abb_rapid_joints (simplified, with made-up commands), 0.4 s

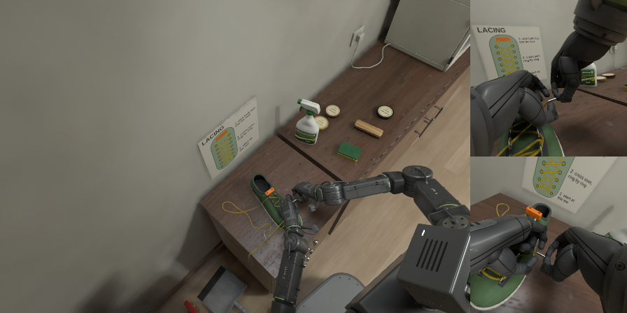R joints 42 38 -68 112 20 -66 79, 505 -67 94, 5 28 -96, 100 -5 4, 0, tips 15 32 91, 16 44 91, 6 37 55, -8 35 49, -18 35 44. L joints 17 21 -53 101 -25 -27 88, 506 -52 94, 38 -65 -66, -86 1 -50, 5, tips 15 -27 91, 15 -52 91, 6 -36 63, -9 -34 56, -18 -33 50. Torso joints 780. Base. Camera 193 322 1295, 46 -22 -86, -59 -80 -10
T_ROB_R: MoveAbsJ [42.5,38.1,-67.8,111.7,19.9,-66.2,79.1], v10, fine, tool0;
T_ROB_R: g_MoveTo 0.0;
T_ROB_R: Set_thumb [15.0,32.1,90.6];
T_ROB_R: Set_index [16.0,43.7,91.3];
T_ROB_R: Set_middle [5.6,37.5,54.5];
T_ROB_R: Set_ring [-8.4,35.2,48.6];
T_ROB_R: Set_little [-18.4,34.5,44.0];
T_ROB_L: MoveAbsJ [17.1,21.4,-53.4,100.7,-25.0,-26.7,88.0], v10, fine, tool0;
T_ROB_L: g_MoveTo 4.9;
T_ROB_L: Set_thumb [14.6,-26.8,90.5];
T_ROB_L: Set_index [14.8,-52.4,91.3];
T_ROB_L: Set_middle [5.6,-36.3,62.5];
T_ROB_L: Set_ring [-8.7,-33.8,55.7];
T_ROB_L: Set_little [-18.2,-32.9,50.1];
Set_torso [779.6];
Set_base [0.0,0.0,0.0];

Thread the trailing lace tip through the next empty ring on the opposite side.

T_ROB_R: g_MoveTo 0.4;
T_ROB_R: Set_thumb [15.4,36.2,88.6];
T_ROB_R: Set_index [16.2,40.2,89.7];
T_ROB_R: Set_middle [5.6,37.5,54.4];
T_ROB_R: Set_ring [-8.5,35.6,49.2];
T_ROB_R: Set_little [-18.0,34.5,44.4];
T_ROB_L: MoveAbsJ [17.2,21.2,-53.5,100.4,-24.8,-26.5,88.1], v10, fine, tool0;
T_ROB_L: g_MoveTo 0.0;
T_ROB_L: Set_thumb [14.6,-30.8,90.5];
T_ROB_L: Set_index [15.8,-47.4,91.3];
T_ROB_L: Set_middle [5.6,-36.8,62.2];
T_ROB_L: Set_ring [-8.7,-33.7,55.6];
T_ROB_L: Set_little [-18.1,-32.9,50.1];
Set_base [0.0,0.1,0.0];
